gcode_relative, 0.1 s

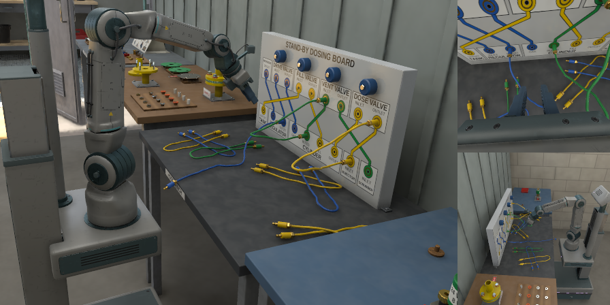R 560 73 220, 61 -3 -79, -4 -100 0, 25. Base. Camera -189 -1175 604, 44 82 -37, 89 -46 4

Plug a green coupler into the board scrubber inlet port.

G91 G1 X-4.1 Y12.9 Z-18.5 A-0.3 B0.4 C0.2 S24.8
